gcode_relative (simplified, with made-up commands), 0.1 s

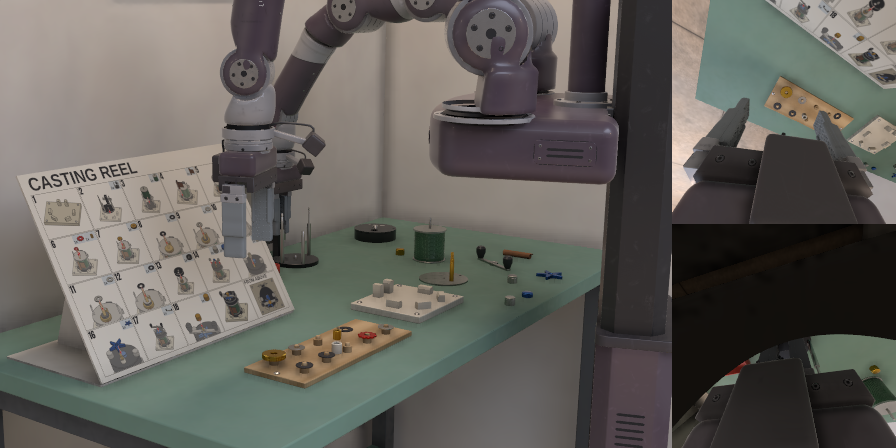R 526 -358 913, -1 0 -100, -40 -92 0, 17. L 362 251 1034, 0 0 -100, 0 -100 0, 94. Base. Camera -106 1528 1348, 26 -94 -21, -96 -27 1

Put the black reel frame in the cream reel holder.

T1 G91 G1 X-0.8 Y-0.4 Z6.9 A0.0 B0.0 C0.0 S11.5
